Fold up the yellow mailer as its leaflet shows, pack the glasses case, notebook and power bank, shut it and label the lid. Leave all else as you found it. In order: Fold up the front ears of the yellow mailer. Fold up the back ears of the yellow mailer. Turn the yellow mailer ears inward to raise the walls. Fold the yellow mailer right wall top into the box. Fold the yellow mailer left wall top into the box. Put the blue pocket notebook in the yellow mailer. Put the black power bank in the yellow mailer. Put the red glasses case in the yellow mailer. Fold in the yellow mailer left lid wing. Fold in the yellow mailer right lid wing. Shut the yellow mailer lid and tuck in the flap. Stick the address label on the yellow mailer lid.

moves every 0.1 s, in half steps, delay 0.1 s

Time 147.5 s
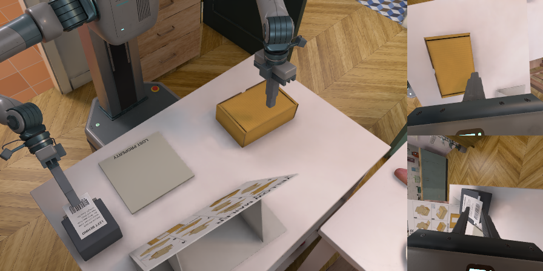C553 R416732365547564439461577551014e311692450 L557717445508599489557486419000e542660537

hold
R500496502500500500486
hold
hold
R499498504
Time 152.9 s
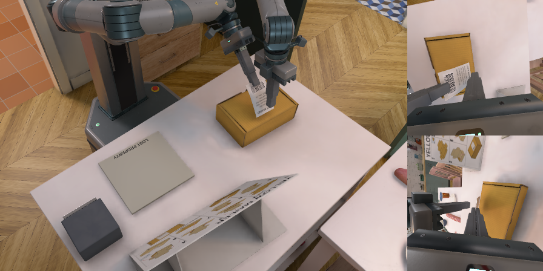C553 R546710460543564436464577553000e449646457 L557717445508599489557486419000e542660537

R496532501
R496540501
R495536505
R490534512
R484534520 L495502505
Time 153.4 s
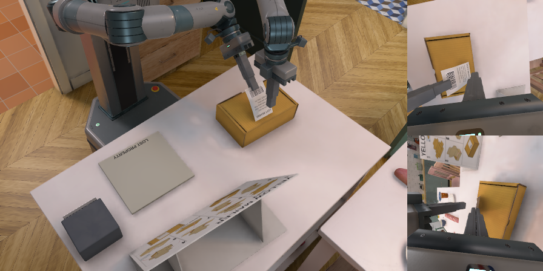C553 R546716461543564436464577553000e450649456 L557717445508599489557486419000e542660537

R481540525 L485522516498502500500
R481546527 L475546526498504500500e535512529
R483552524 L471568535e545520535
R486552520 L473578535e540526532
R489548515 L478572530e532530522
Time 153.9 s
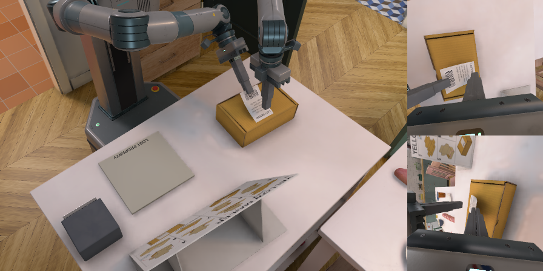C553 R543724465543564436464577553000e452653456 L554724449508599488556486418000e546660541

R492542508 L484560522e521526512
R495528505 L489544513
L494530508
hold
hold
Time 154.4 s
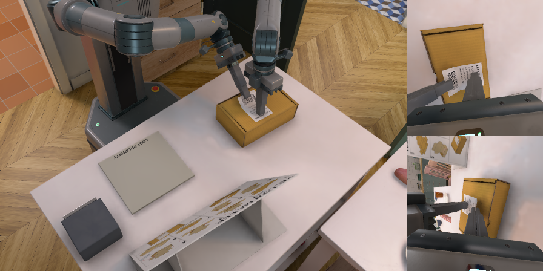C553 R542731466543564436464577553000e454657456 L552734452508599488556486418000e551664545

hold
R498498500500500502514
hold
hold
hold
R498496502
